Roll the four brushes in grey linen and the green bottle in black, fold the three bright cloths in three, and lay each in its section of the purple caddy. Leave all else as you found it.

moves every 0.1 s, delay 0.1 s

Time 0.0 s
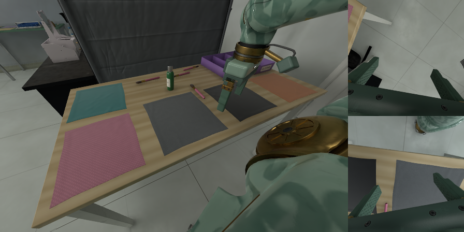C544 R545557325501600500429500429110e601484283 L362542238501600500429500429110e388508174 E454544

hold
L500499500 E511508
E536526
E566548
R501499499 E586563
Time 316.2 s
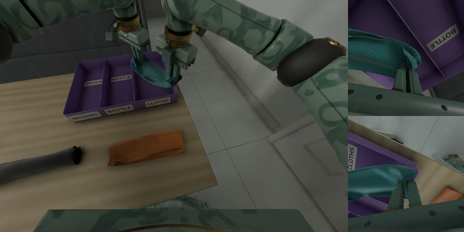C557 R497571335491599506574511433005e565534303 L464571365500599514426490566004e419519301 E500557

R478501499501515502500 L495501518504515503500
R478501500501515502500 L495501518504515502500
R478501501500515502500 L495501516504515502500
R478502500499514502500 L495502515504514502500
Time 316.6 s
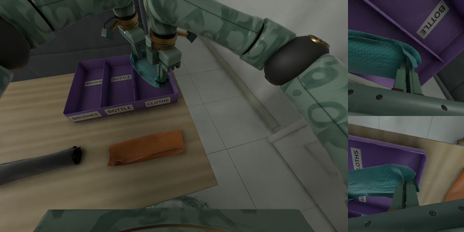C557 R488572336490599509558514420004e558533303 L462572372500598518441486580004e422522302 E500557

R479502500500513501500 L496502515503513502500
R480502501500513501500 L497501514503513502500
R481501500500512502500 L496501512504512503500
R482501500499510501500 L497501511504510502500
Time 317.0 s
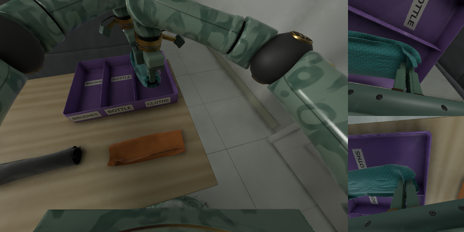C557 R479573337490599512539515409004e550532303 L461573378503598521460482590004e426525303 E500557

R484502500499509501500 L497501511504509502500
R486502500500508501500 L497501509504508501500
R492500498499505501500 L498500506503505501500
hold
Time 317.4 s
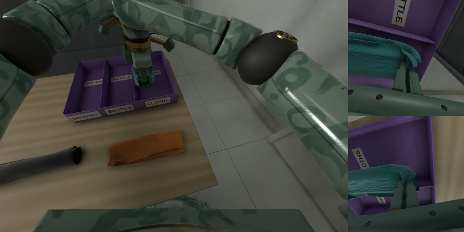C557 R472574339490598515524517404004e542531301 L460574382504597524475478594004e428527303 E500557

R500499496
R500499496499499500490
R500501497 L499500502
R502508499 L500507501
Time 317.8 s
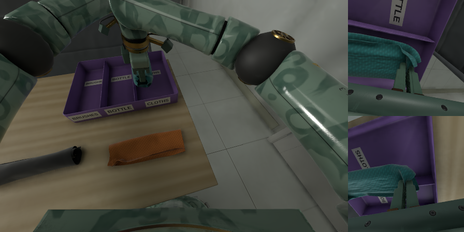C557 R471574339489598515523517404003e542531301 L460574382504597524475477594004e428527303 E500557

R505516502 L502516501
R505523503 L503523502
R502527502 L503526501
R501527500 L502526500
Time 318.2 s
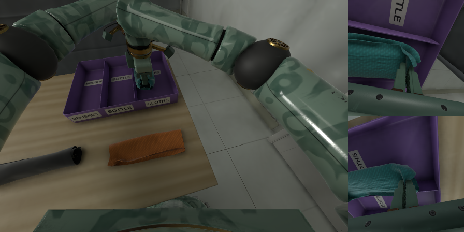C557 R473580341489598514524516404003e542535302 L461580383504597525475477594004e428530303 E500557

R501524499 L501524500
R501520499 L501519500e501507500
R501516499 L501514499
R501512499 L500509499
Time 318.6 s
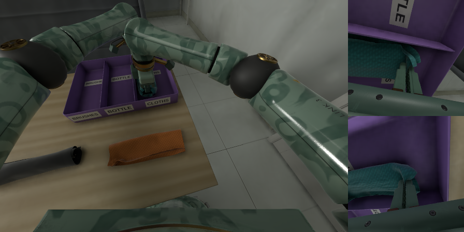C557 R473592341490599513524516404003e543543301 L462592383504597525475476594004e428535303 E500557

R500509499 L500508499
R500504499 L500504500
hold
hold
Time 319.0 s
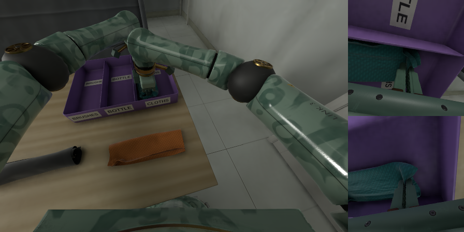C557 R473595341489599513524516404003e543544301 L462595383504597526475476594004e428537303 E500557

hold
R501500498500500499510 L500499501501500500510
R501499496499500499513 L499499502502500500512
R501498495 L499499503502500500500
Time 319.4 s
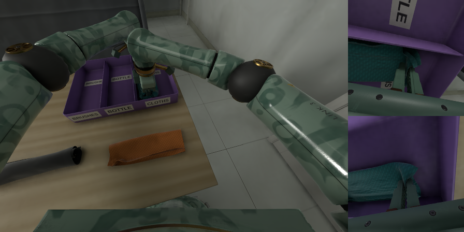C557 R473595341490599513524515404016e543544301 L462594383504596526475475594016e428537303 E500557

R501498496499500499500 L499499503502500500500
R502499495499500499500 L499498504503500499500
R502499494498500499500 L498499506504500499500
R502499493498500498500 L498499506504500500500
